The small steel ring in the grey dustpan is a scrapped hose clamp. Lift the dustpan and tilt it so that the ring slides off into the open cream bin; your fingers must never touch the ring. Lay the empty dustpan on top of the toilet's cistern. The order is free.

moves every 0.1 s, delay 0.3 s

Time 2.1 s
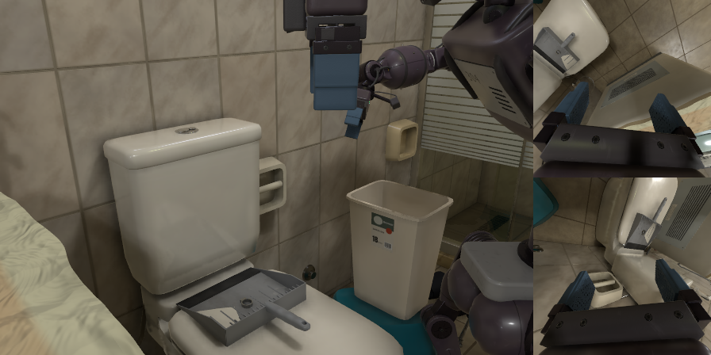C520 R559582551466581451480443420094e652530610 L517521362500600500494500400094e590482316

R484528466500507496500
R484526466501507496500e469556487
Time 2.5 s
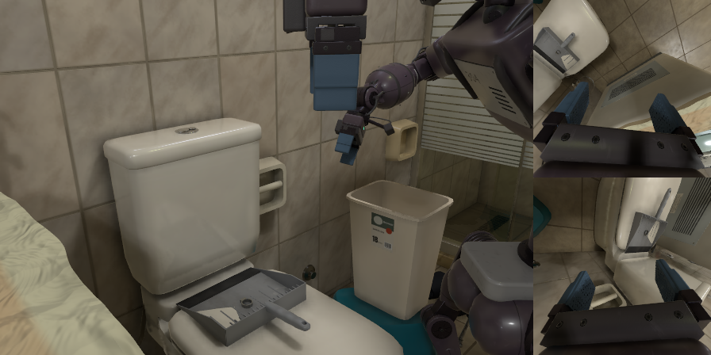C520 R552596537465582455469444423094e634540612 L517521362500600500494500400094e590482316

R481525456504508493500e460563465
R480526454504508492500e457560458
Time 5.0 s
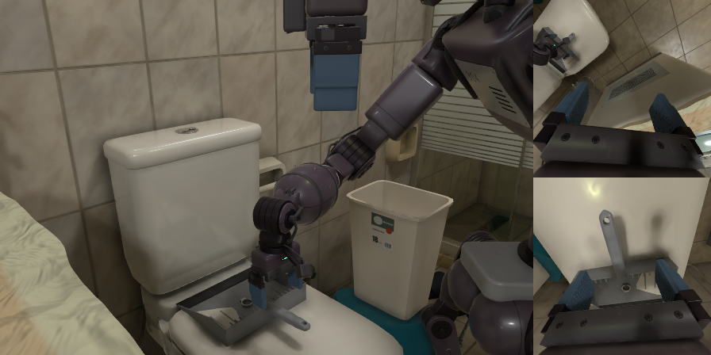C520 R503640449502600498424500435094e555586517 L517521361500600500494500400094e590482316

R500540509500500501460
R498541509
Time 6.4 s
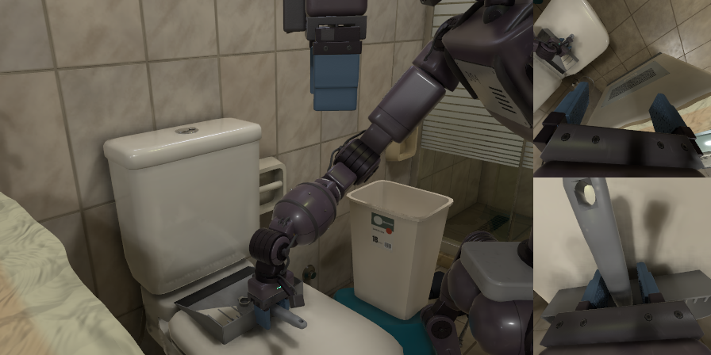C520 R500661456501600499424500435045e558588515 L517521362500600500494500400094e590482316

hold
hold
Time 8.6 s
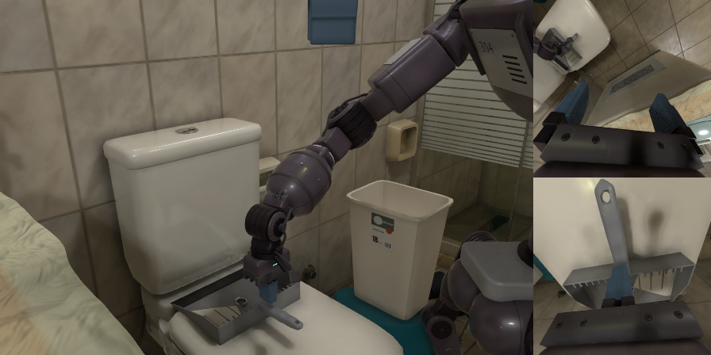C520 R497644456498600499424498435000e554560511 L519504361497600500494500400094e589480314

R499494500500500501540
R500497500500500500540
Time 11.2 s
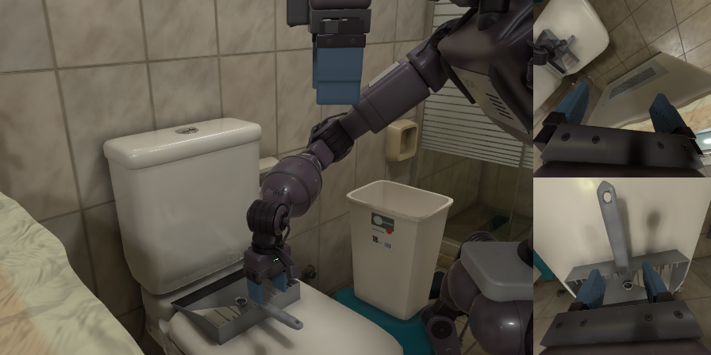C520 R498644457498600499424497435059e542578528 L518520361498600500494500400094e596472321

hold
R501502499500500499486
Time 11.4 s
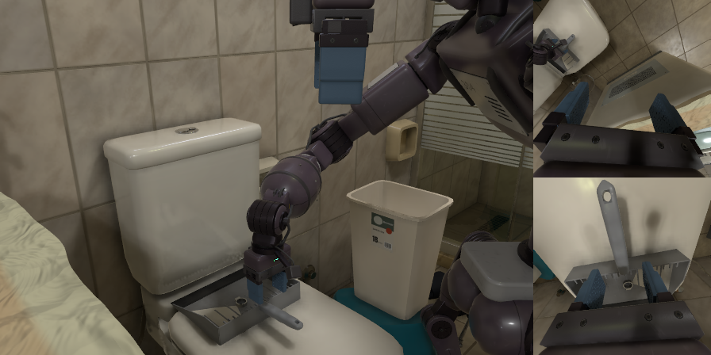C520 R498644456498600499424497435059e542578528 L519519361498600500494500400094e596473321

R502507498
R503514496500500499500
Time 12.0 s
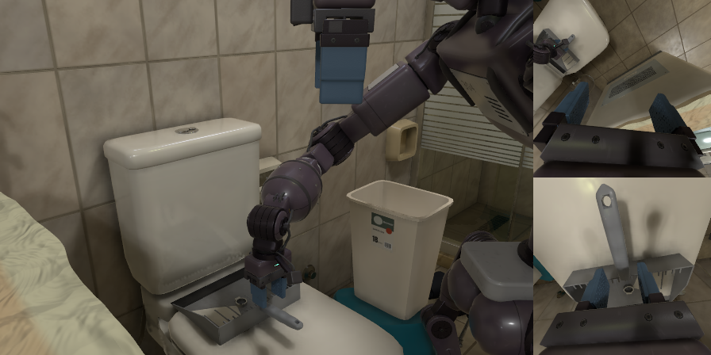C520 R499650455500600499424499436045e543580525 L519520362498600500494500400094e596473321

R493516508
R495507507
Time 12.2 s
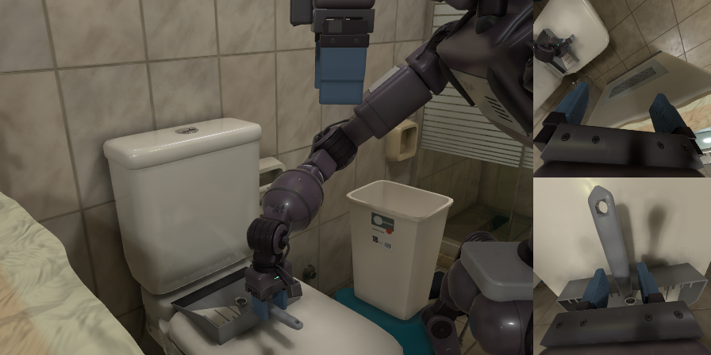C520 R499658455502600499423500436045e545582521 L518520362498600500494500400094e596473321

R497502504
hold
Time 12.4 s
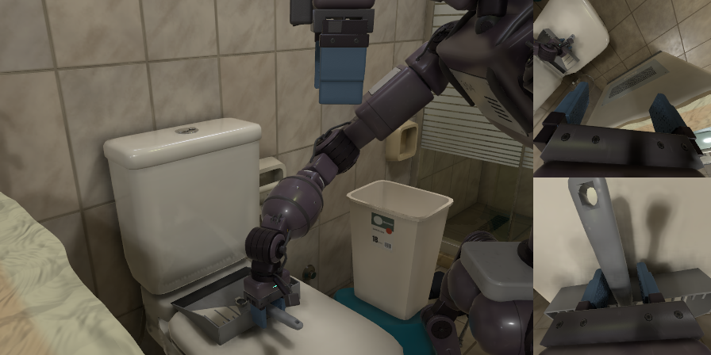C520 R497661457501600499423500436045e546583520 L519520362498600500494500400094e596473321

hold
R500500500500500500460 L500500500
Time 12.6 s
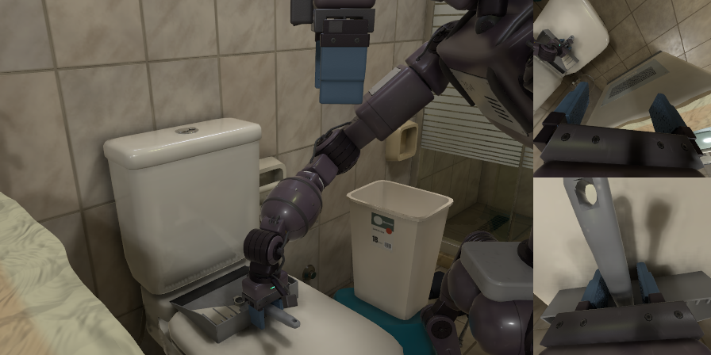C520 R497662458501600499423500436045e546582520 L518520362498600500494500400094e596473321

R500500500500500500460
R500500500500500500460
hold
R500500500500500500460
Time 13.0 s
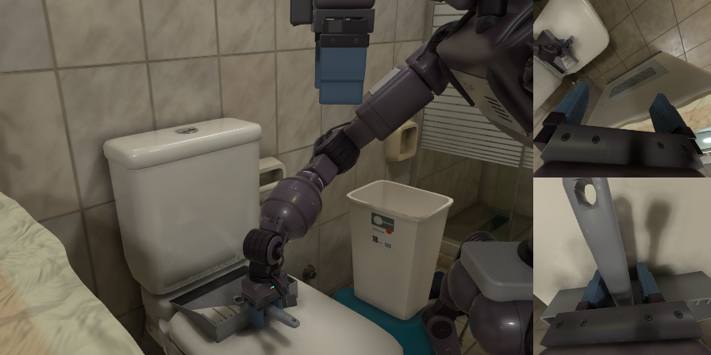C520 R496662458501600499423500436045e546582520 L519520362498600500494500400094e596473321

R500500500500500500472
hold
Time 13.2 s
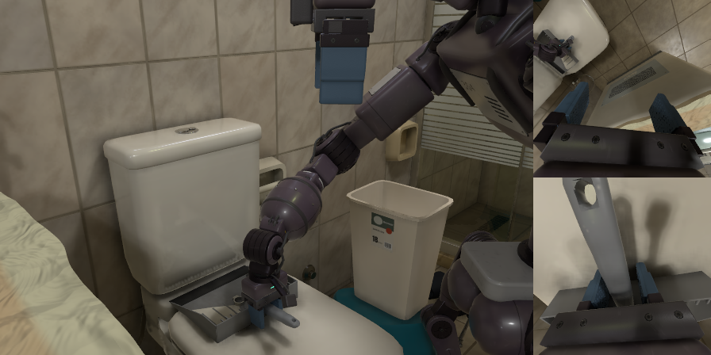C520 R496662458501600499423500436028e546582520 L519520361498600500494500400094e596473321

hold
hold
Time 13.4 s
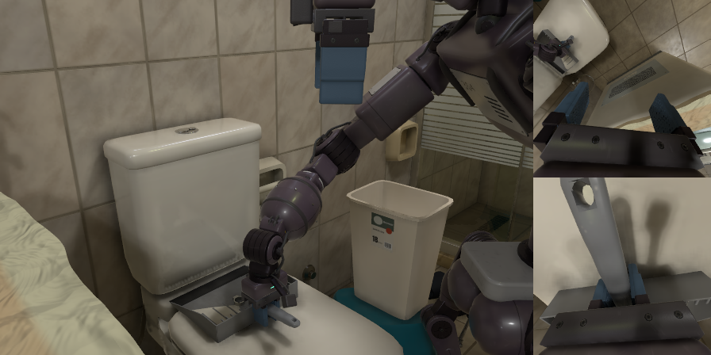C520 R496662458502600499423501436022e546582520 L519520361498600500494500400094e596473321

hold
R500493500
R499484500
R498472501
R499465501
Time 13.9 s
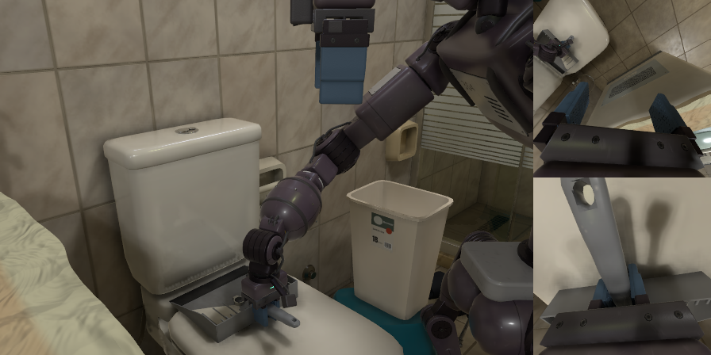C520 R497662458502600499423501436022e545582521 L518520361498600500494500400094e596473321

R500469500501500500500
R500480500
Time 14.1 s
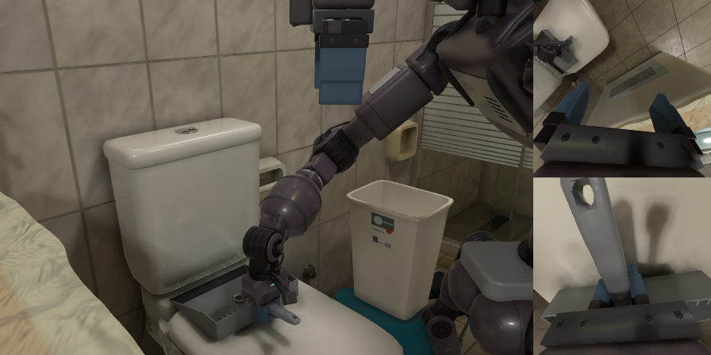C520 R496658458502600498423500436022e544581524 L518520362498600500494500400094e596473321

R500491500
hold
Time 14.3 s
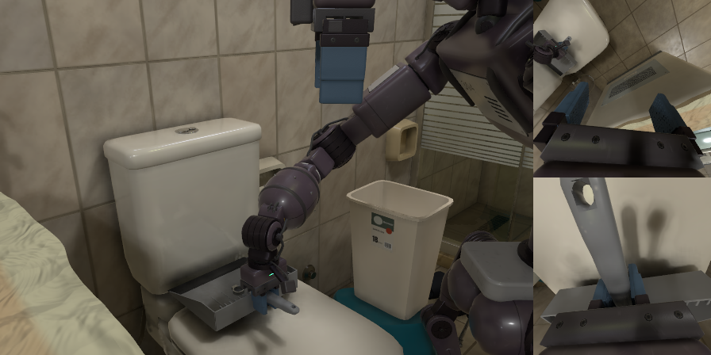C520 R496650458501600498423500436022e542578526 L519519361498600500494500400094e596473321

hold
R500500500501500501500
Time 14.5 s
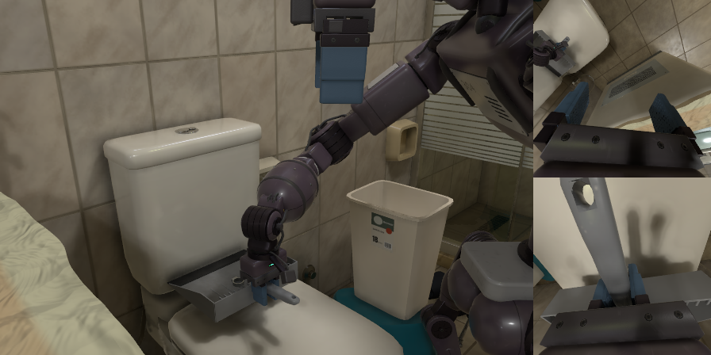C520 R496647458502600498423501436022e542578527 L518520361498600500494500400094e596473321

hold
R501499500
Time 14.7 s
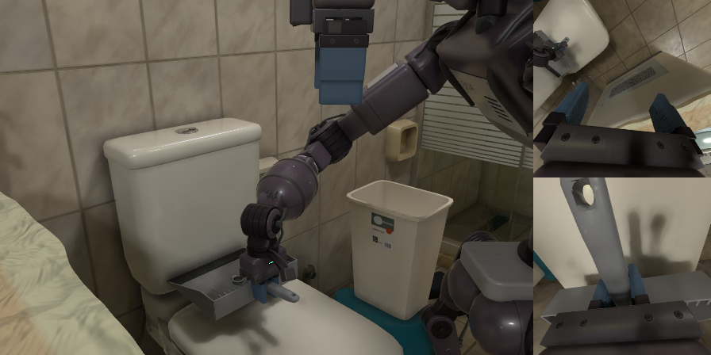C520 R496647458502600498423501436022e542578527 L518520362498600500494500400094e596473321

R503499497
R507499494501500501500
R516498489e506506497
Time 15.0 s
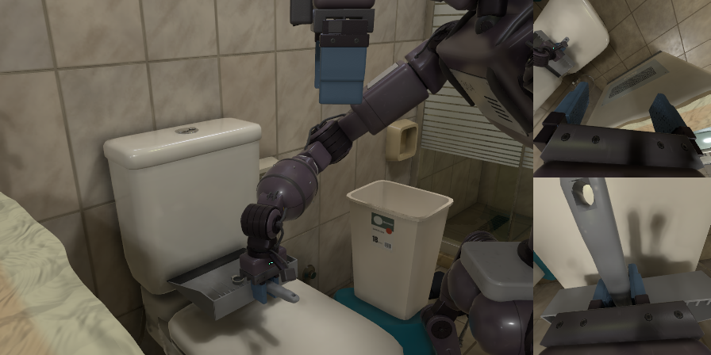C520 R496647458502600499423501436022e542578527 L518520362498600500494500400094e596473321

R525496488501501501500
R536496493500504500500
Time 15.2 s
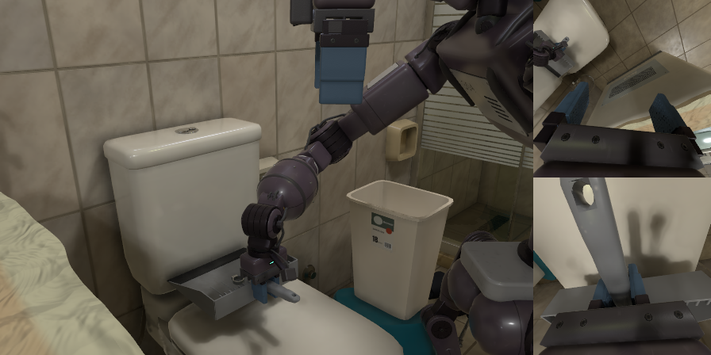C520 R497647457502600499423501436022e542578527 L518520362498600500494500400094e596473321

R542496503500508500500
R544497515501511500500
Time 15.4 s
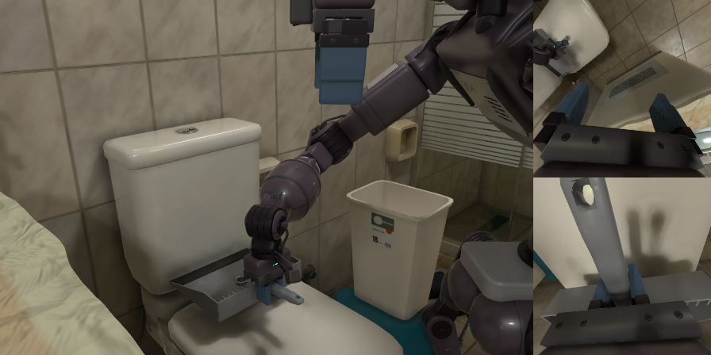C520 R501647454501600499423500436022e544580526 L518520362498600500494500400094e596473321

R542496521501511500500
R536497523500509500500
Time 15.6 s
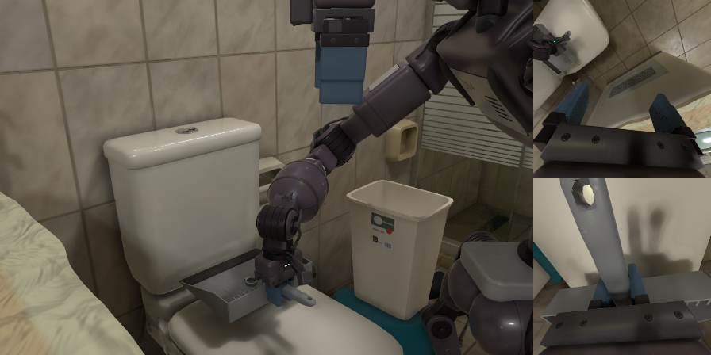C520 R511646454501600499419500441022e546582531 L518520361498600500494500400094e596473321

R528497521500506500500
R519498516501504500500
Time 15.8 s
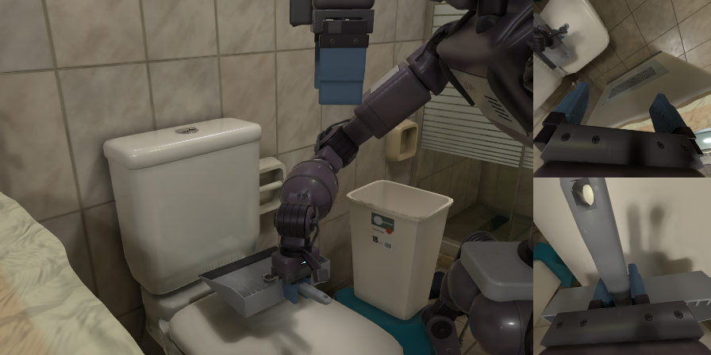C520 R518645457501600499416501446022e550585537 L518520361498600500494500400094e596473321

R511499510
R505499505
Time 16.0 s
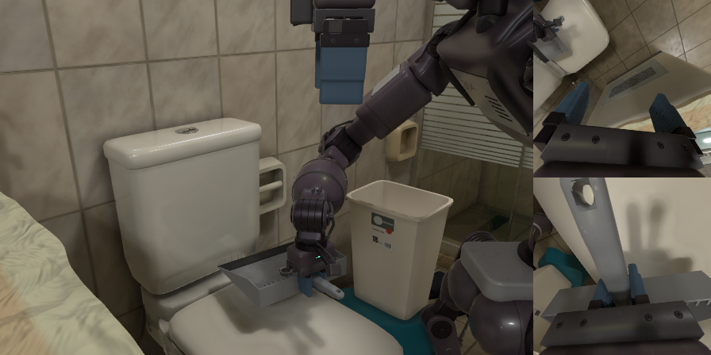C520 R525645461501600498413500451022e553586543 L519520361498600500494500400094e596473321

hold
hold
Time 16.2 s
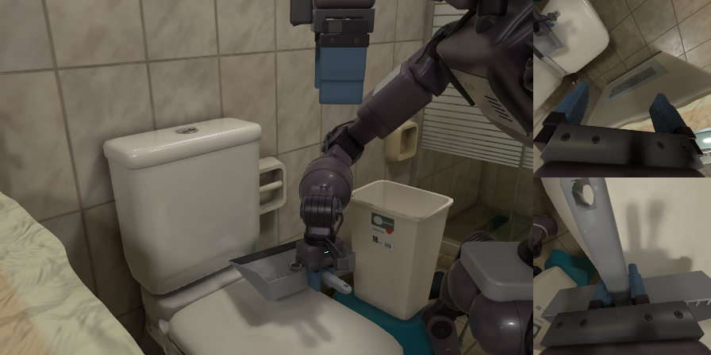C520 R529644464501600499412500453022e555586546 L518520362498600500494500400094e596473321

hold
R499496500501500501500 L501496500
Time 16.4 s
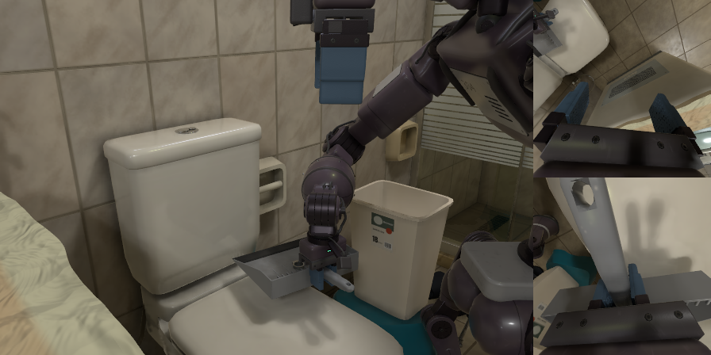C520 R530644465501600499412501453022e555586546 L518520362498600500494500400094e596473321

R497487500501500502500e497483500 L502488500500500501500e503497496
R495477500e497466499 L503477500500500502500e502496492
R495468500501500502500e497454498 L504468499500500503500e500497489
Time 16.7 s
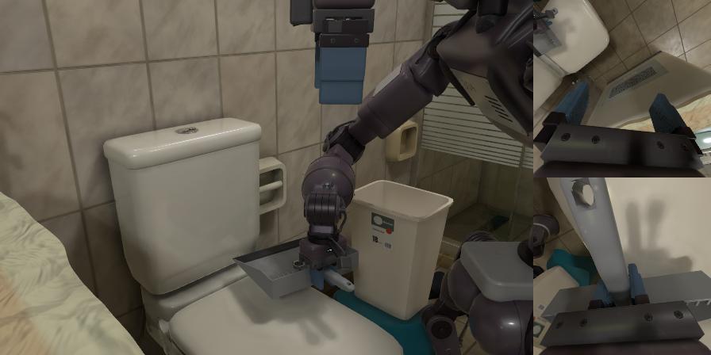C520 R530644465501600499412501453022e555586546 L518520362498600500494500400094e596473321

R500468499501500501500e499455497 L503468499e494504488
R500475500e503461497 L499476500e488515487
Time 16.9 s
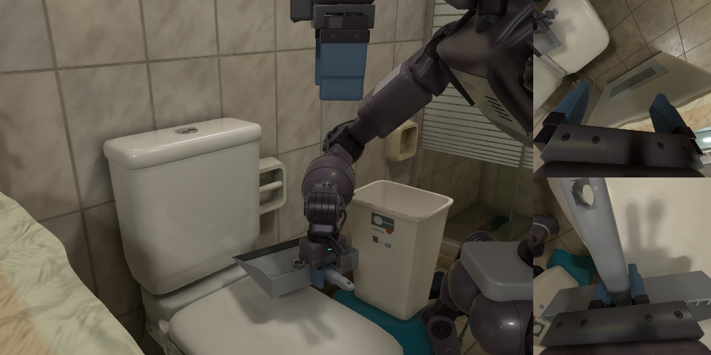C520 R529641465500600499412499453022e554580546 L519516362497600500494500400094e597471320

R500479500e505464496 L499480500e482527487
R502480500e507465495 L500481499e480531491
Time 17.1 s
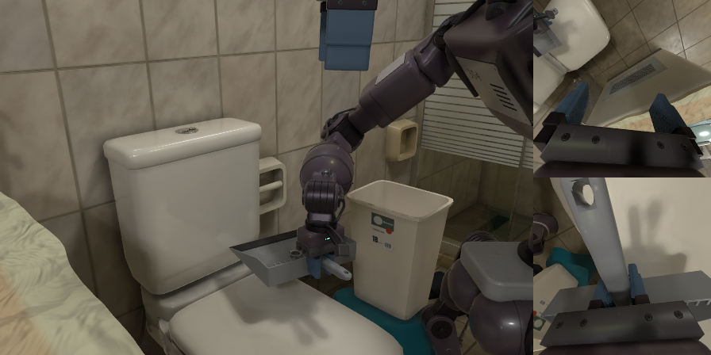C520 R528634465499600499412498453022e554570546 L520508361495600500494500400094e596471317

R502480499e508464493 L499481500e481524497
R504484500501500499500e509465492 L498485501500500499500e484516502
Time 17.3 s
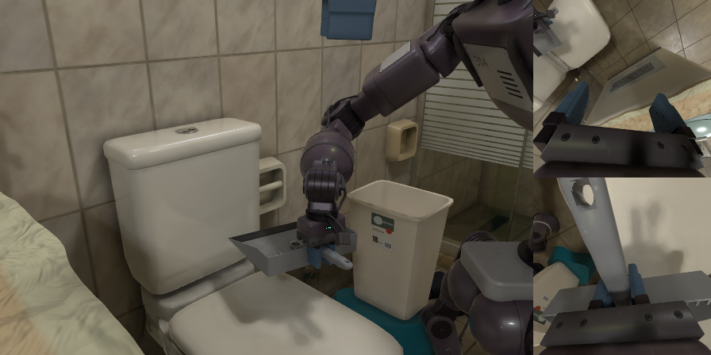C520 R528629465499600499411498454022e555563545 L520504361495600500494500400094e593476315

R505490500e511469490 L497491501500500498500e489508505
R505498500501499499500e508480491 L496499501
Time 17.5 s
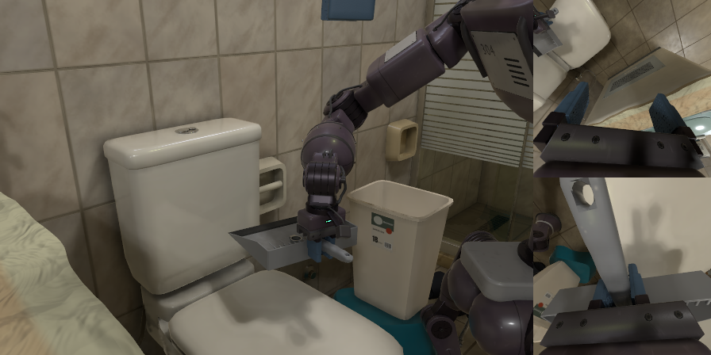C520 R528624465499600499412498453022e556556543 L520499361495600501494500400094e589482314

R504503500501500499500e503492495 L497504500
R501503500501500499500 L498504500500500499500
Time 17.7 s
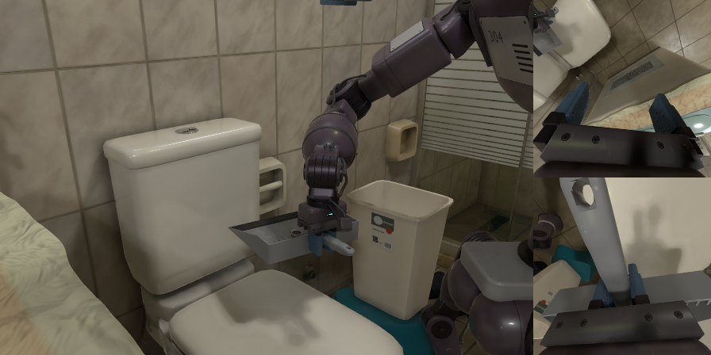C520 R529621465500600499411499454022e558549542 L520496361496600501494500400094e586483315

hold
R499495500
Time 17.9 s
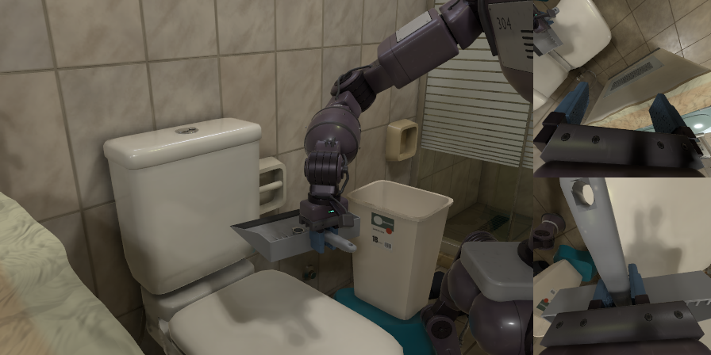C520 R530622465501600499412500453022e560547540 L519497361497600501494500400094e585484315

L502497500
R503498503
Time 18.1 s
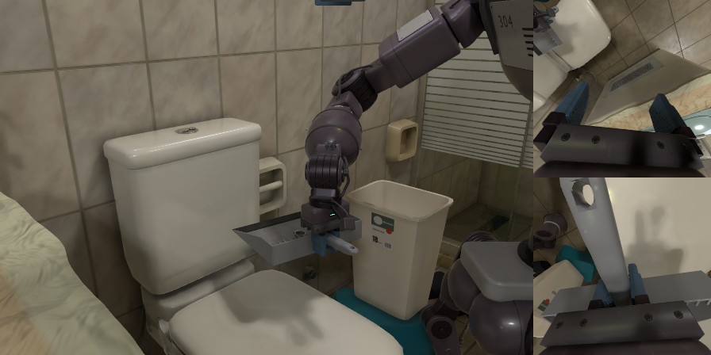C520 R530623465502600499412501453022e559548540 L518498362499600501494501400094e585484315

R508497506
R517494513
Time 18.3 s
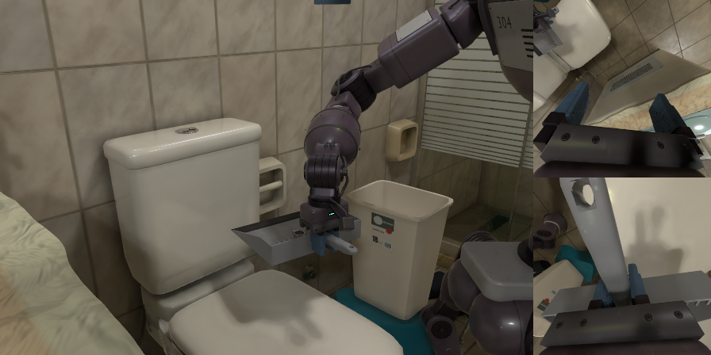C520 R530622465501600499412501453022e559547540 L519497361498600501494500400094e585484315

R526492519
R535492527501500501500
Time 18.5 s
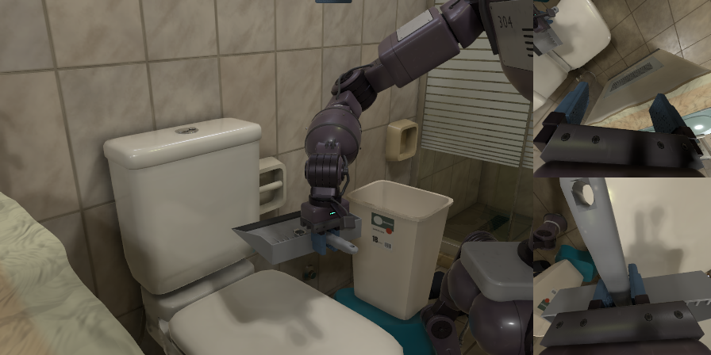C520 R531622466502600499412501453022e560547542 L518498361498600501494501400094e585484315

R540492532
R542492537501504502500
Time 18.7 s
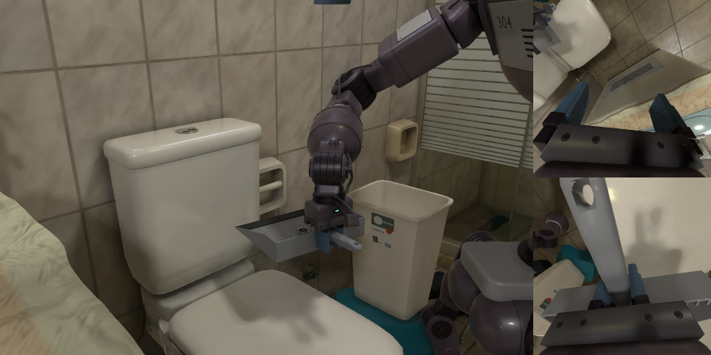C520 R535621468501600499412501453022e561547547 L518497361498600501494500400094e585484315

R541492539501508501500
R536494538501513501500
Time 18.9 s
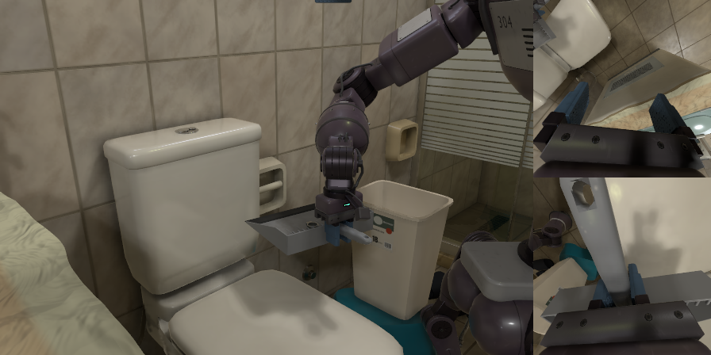C520 R543619474501600499412500453022e564546555 L518497361498600501494501400094e585484315

R529496536501517500500
R524498534500519500500
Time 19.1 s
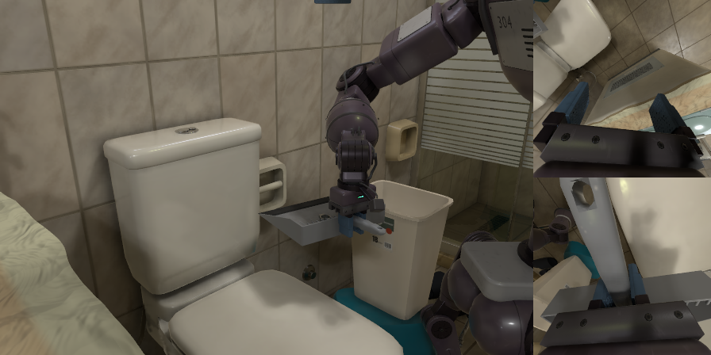C520 R552618481499600499410499457022e569546564 L518497361498600501494501400094e585484315

R519498532500520500500
R516499530501520500500
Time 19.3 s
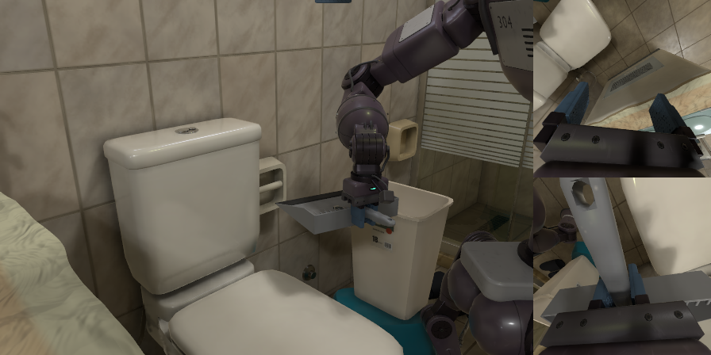C520 R559617489499600499406499466022e575546572 L518497361498600501494501400094e585484315

R513500530501519500500
R511502531501519500500
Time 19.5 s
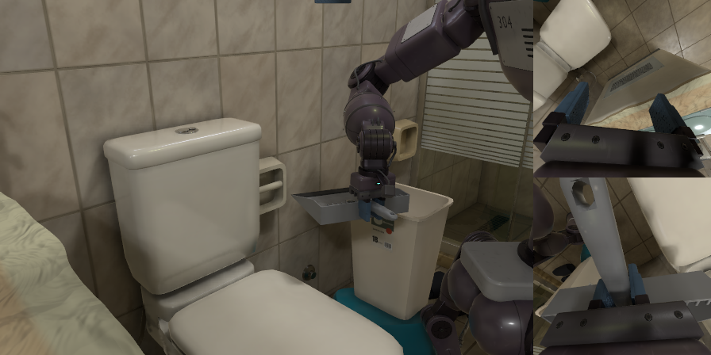C520 R564616496499600499402499480022e581545578 L518497362498600501494501400094e585484315

R509502531501519500500
R508503531501520500500
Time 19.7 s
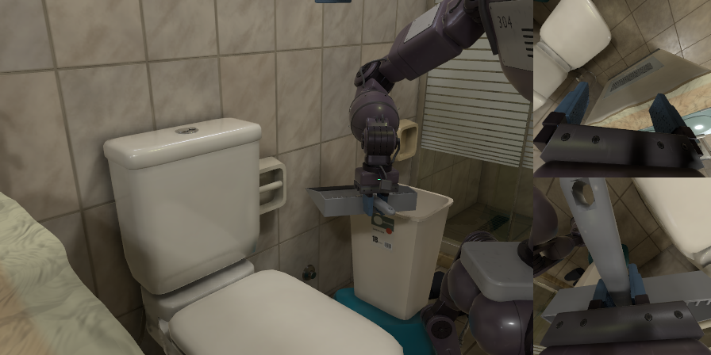C520 R567616502499600499400499494022e586544584 L518497361498600501494501400094e585484316

R507503532501519500500
R507504534499519501500
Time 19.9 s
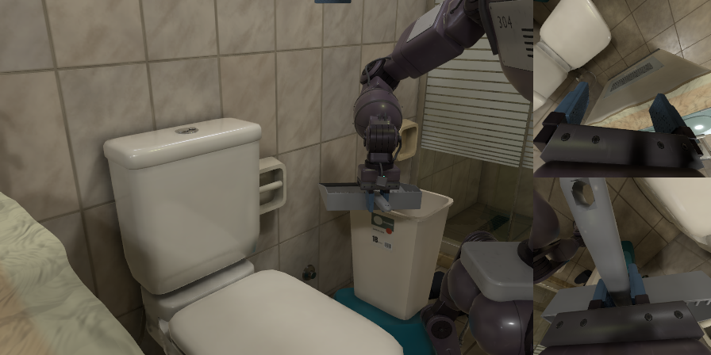C520 R570617508499600499400499508022e592543588 L518497362498600501494500400094e585484315

R506503535497518502500e527480524
R505503534495516502500e525478523
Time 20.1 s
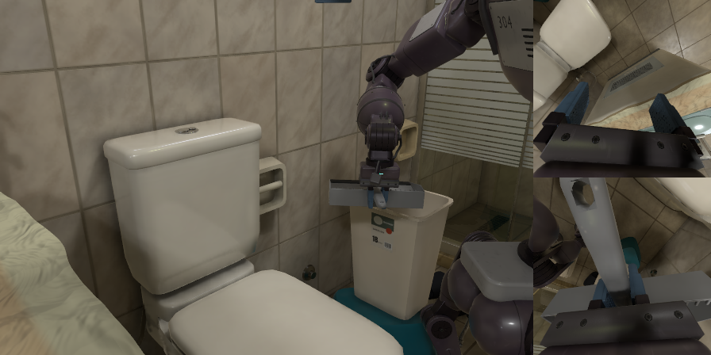C520 R572618515499600499403499523022e597541593 L518497361498600501494501400094e585484315

R503503531495514502500e523479519
R502504524497510501500 L500500500
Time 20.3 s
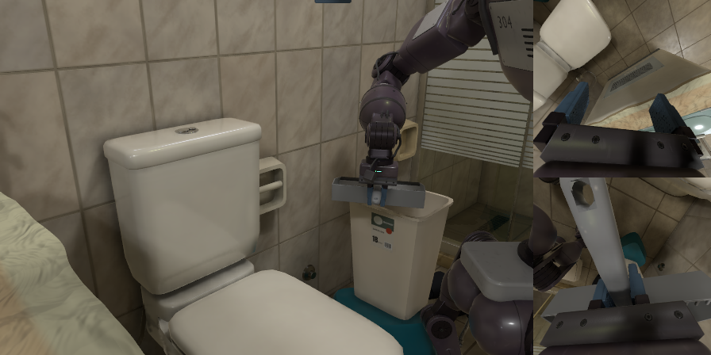C520 R573619524497600496408499539022e603537598 L518497362498600501494500400094e585484315

R501502517500506501500
R501501509501503500500
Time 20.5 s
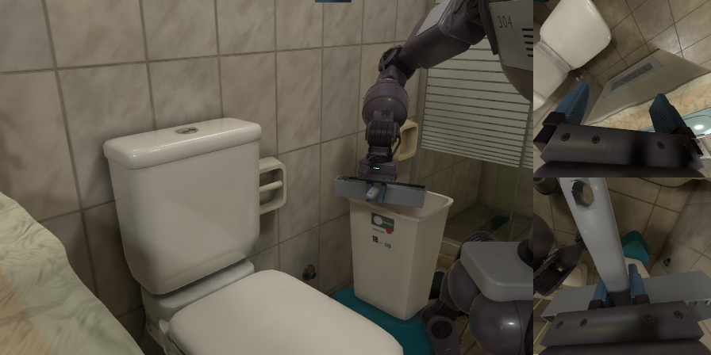C520 R574619529495600493411499546022e608533602 L518497361498600501494500400094e585484315

hold
R500500501
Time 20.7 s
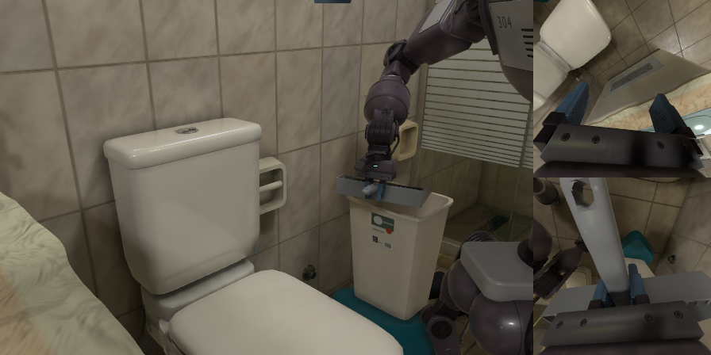C520 R574620533493599491414499552022e611530604 L518497362498600501494500400094e585484315

hold
R500499500500500499500
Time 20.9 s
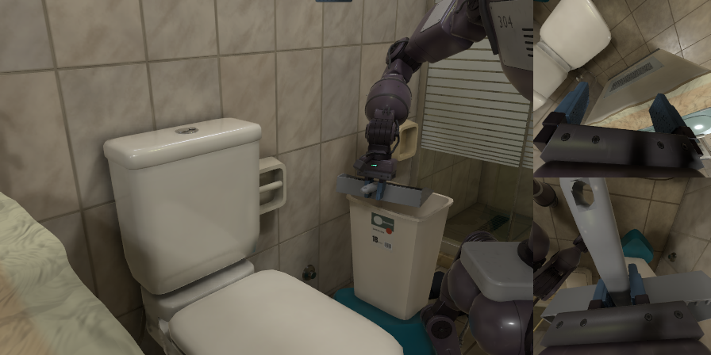C520 R574620535493599492415498553022e611530604 L518497362498600501494500400094e585484315

R500495501498500500500
R501490502496500502500
